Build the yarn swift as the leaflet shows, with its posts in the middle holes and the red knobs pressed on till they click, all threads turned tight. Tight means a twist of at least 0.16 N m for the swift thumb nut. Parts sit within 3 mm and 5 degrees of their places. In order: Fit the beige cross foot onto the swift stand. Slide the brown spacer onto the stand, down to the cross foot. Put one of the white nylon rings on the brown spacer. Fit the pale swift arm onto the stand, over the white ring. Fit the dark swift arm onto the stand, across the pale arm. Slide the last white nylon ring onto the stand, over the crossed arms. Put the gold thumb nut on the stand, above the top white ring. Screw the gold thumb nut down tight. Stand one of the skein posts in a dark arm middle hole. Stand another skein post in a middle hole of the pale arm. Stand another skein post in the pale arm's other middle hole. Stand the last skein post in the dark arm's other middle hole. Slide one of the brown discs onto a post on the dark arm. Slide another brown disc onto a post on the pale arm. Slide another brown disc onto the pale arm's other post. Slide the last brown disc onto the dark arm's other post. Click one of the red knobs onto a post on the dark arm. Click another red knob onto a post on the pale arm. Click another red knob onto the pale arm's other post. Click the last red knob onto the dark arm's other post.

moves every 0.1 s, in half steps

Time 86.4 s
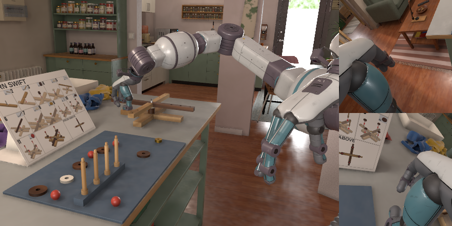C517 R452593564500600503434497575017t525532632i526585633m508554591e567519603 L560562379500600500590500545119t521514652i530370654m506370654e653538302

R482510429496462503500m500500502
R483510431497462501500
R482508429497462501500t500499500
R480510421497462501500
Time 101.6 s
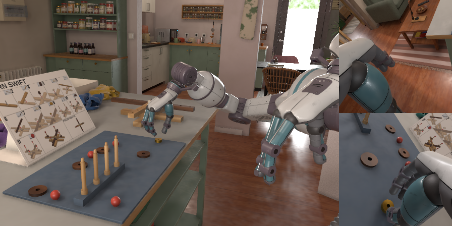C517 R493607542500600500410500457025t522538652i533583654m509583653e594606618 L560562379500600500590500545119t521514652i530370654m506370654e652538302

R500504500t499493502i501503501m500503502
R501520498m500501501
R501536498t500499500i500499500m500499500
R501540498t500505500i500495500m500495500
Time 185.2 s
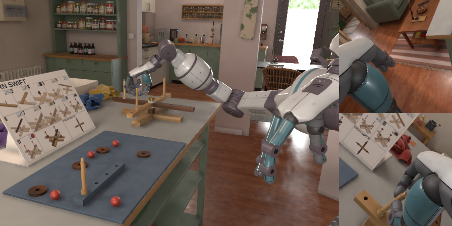C517 R464584597491600501401491508000t525543633i527571635m509556578e587597618 L560562379500600500590500545119t521514652i530370654m506370654e653538302

Rt500499500i500501500
hold
Rt500499500i500501500
R499498497t500499500i500501500
R497478485t500495500i499505499m500500501
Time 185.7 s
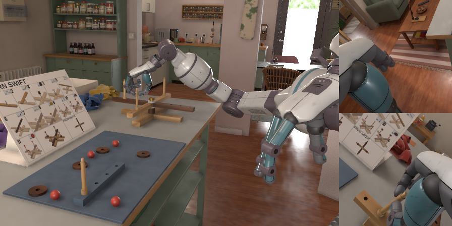C517 R464584597491600501401491508002t525542633i527572636m509556578e587597618 L560562379500600500590500545119t521514652i530370654m506370654e653538302

R495458463t500491500i499510499m500499506
R494456428t500493500m500500507
R491472399500498500500t499497500i499505500m500500507
R488488384500496500500m500500507
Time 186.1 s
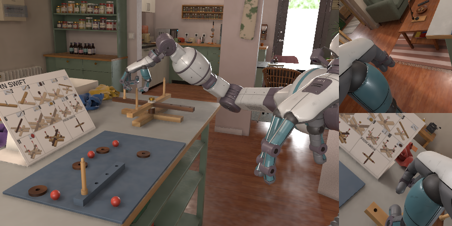C517 R463577584491600501401491508014t525534633i526582635m509556585e582589618 L560562379500600500590500545119t521514652i530370654m506370654e653538302

R487496381500496500500m500499506
R487502381500494500500m500499505
R487502381498494499500
R487502381497494501500
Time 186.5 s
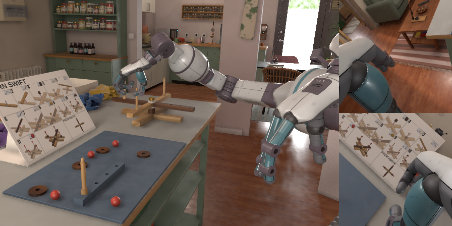C517 R460577560492600501400492504013t524534633i526582635m509554592e575577617 L560562379500600500590500545119t521514652i530370654m506370654e652538302

R487502381497494501500m500500501
R489502382497494501500
R487502381497494501500
R487500381499494502500
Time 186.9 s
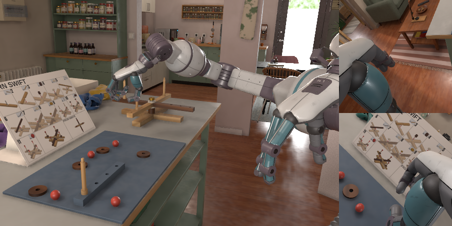C517 R458578536492600501400492501013t524534633i526582635m509554593e568560614 L560562379500600500590500545119t521514652i530370654m506370654e652538302

R487500381499494502500e452408458
R487500381497494501500e451418453
R487502381497494501500
R487502381497492501500
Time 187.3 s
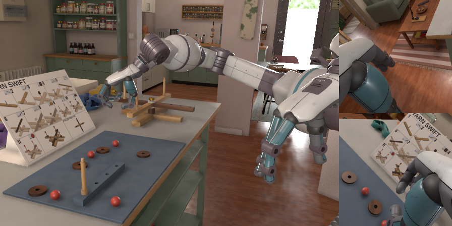C517 R455578512492600500400492497013t524534633i526582635m509554593e557541604 L560562379500600500590500545119t521514652i530370654m506370654e653538302

R485500380
R485500380498494499500
R486500379499494502500
R487500381499494502500e450446416
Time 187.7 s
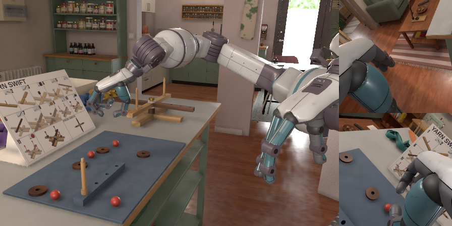C517 R453579487492600500401492492013t524534633i526582635m509554593e547525588 L560562379500600500590500545119t521514652i530370654m506370654e653538302

R487500381497494501500e450456411
R485500380497494501500e452460408
R485500380499494502500
R487502381499494502500
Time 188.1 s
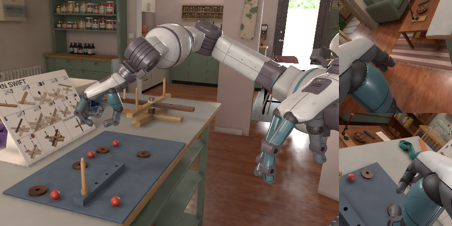C517 R450579463492600499401492489013t524534633i526582635m509554593e537516569 L560562379500600500590500545119t521514652i530370654m506370654e652538302

R487502381497494501500
R488508384
R489516391499496502500t500502500i500499500
R491530420t501500500i500500501
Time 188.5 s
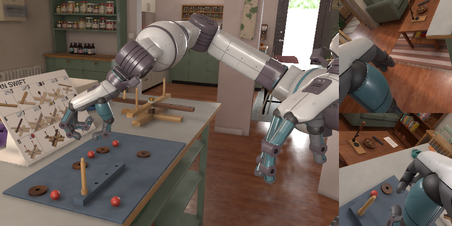C517 R448581440493600499401493486013t524535633i526582635m509554593e529511548 L560562379500600500590500545119t521514652i530370654m506370654e653538302

R494538449t500502499i500498499m500500499
R497530480t500501500i500499500m500501500
Rt500499500m500500501
Rt500501500i500498500m500500499
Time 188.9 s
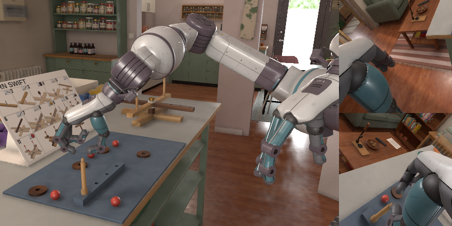C517 R447587433492600499401492485012t524536633i526581635m509555593e527512541 L560562379500600500590500545119t521514652i530370654m506370654e653538302

R500498500t500500501i500499500m500499500
Rt501500500
Rt500503499i500498499m500500499
R500504500t500502500i500499501m500501500
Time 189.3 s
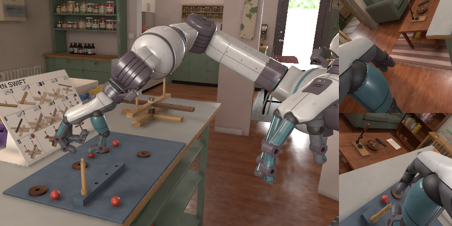C517 R447587433492600498401492485010t525536633i526580635m509554592e527512542 L560562379500600500590500545119t521514652i530370654m506370654e653538302

R500518500t500501500i500498500e494514503
R500534500499500497500t500503499i500497499m500500497
R500546500t500499500i500499500m500500501
R499548502500500500500t500500501i500499501
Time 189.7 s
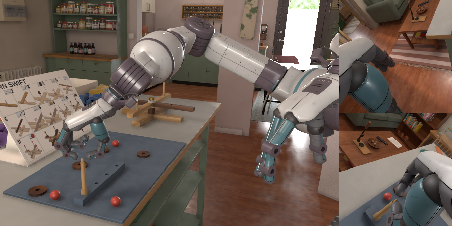C517 R447592433493600498401493485006t524539632i526577634m509554591e525515541 L560562379500600500590500545119t521514652i530370654m506370654e653538302

R500540500t499502501i500496501m500500502
R500526500t500504500
R500514500t500505500i501495500
Rt500504500i501495500
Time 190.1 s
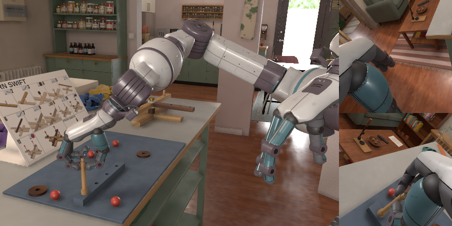C517 R447598433493600498401492485002t524542633i527573636m509554593e524517541 L560562379500600500590500545119t521514652i530370654m506370654e653538302

Rt500503500i501495500
Rt500499499i500499499
Rt500502498i500498498m500500498
Rt501505497i501496497m500499496
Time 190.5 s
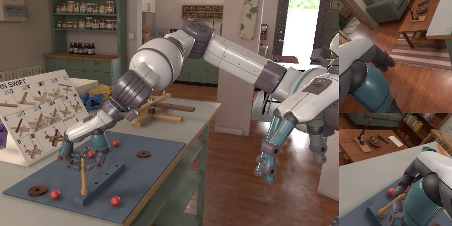C517 R447599433493600498401492485000t524542633i527571635m509554592e524517541 L560562379500600500590500545119t521514652i530370654m506370654e653538302

R500498500
R500482500t501506498i501494498m500500496
R503464504m500500496
R508448518m500500496
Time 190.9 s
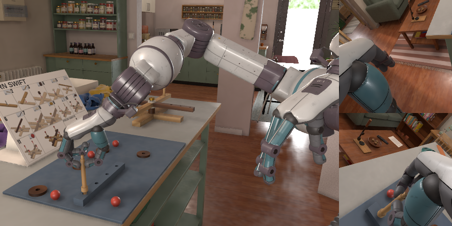C517 R447595433493600498401492485000t524543633i528570635m509554587e525515542 L560562379500600500590500545119t521514652i530370654m506370654e653538302

R516442541m500500496
R525450571m500500496
R535466594500502500500
R541484609501504498500m500500496e542514607
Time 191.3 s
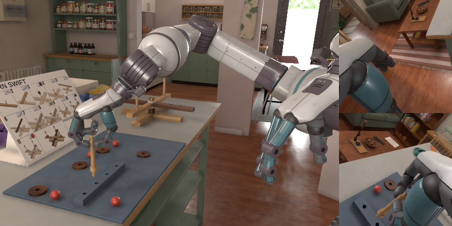C517 R452586446492600498401492485000t524543633i527570635m509554582e531513555 L560562379500600500590500545119t521514652i530370654m506370654e653538302

R542492612501506498500e544526608
R542494612501506498500e546534607
R542494612501508498500m500502499
R542494612501508498500
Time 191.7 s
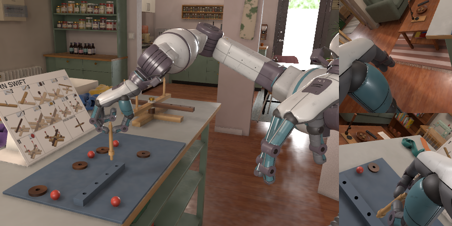C517 R460584468491600498401491490000t524543633i527570635m509555579e541519577 L560562379500600500590500545119t521514652i530370654m506370654e653538302

R543496610501508498500
R542496612503508499500
R542496612503508499500
R542496612502508496500
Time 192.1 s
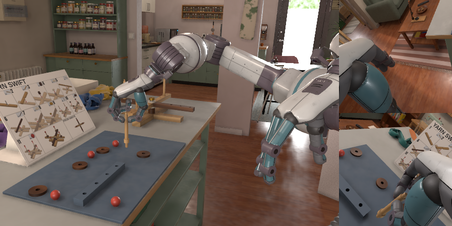C517 R469582491491600499401491495000t524543633i527570635m509556579e553532597 L560562379500600500590500545119t521514652i530370654m506370654e653538302

R540494611502508496500
R540494611503510499500
R542496612503510499500
R542496612501508498500
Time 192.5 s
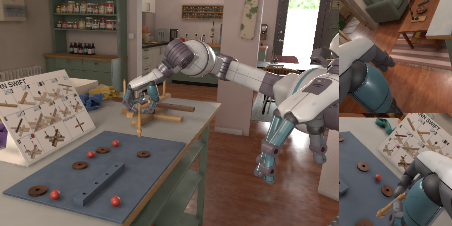C517 R477581513491600499400491501000t524543633i527570635m509556579e566554612 L560562379500600500590500545119t521514652i530370654m506370654e653538302

R542496612502508496500
R542496612504508497500e553622524
R540494611504508497500
R542494612503508499500
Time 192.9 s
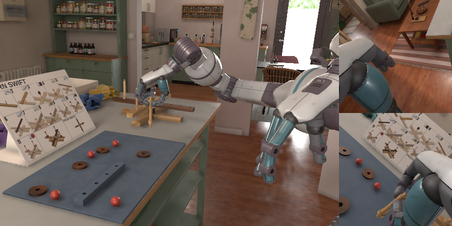C517 R486579536491600500401491506000t524543633i527570635m509556579e577581618 L560562379500600500590500545119t521514652i530370654m506370654e653538302

R542494612503510499500
R542496612504510497500
R540494611504508497500
R539492612503508499500e543562496
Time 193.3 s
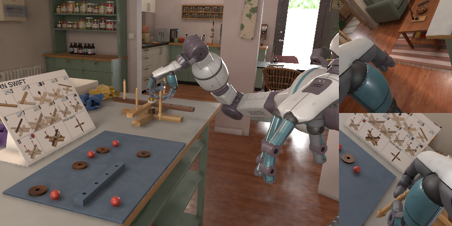C517 R494578558491600501401491512000t524543633i527570635m509556579e587601617 L560562379500600500590500545119t521514652i530370654m506370654e653538302

R541494613501510498500e553546504
R542494614502510496500e560524512
R542494614504508497500e571506520
R542492614503508499500e580494525
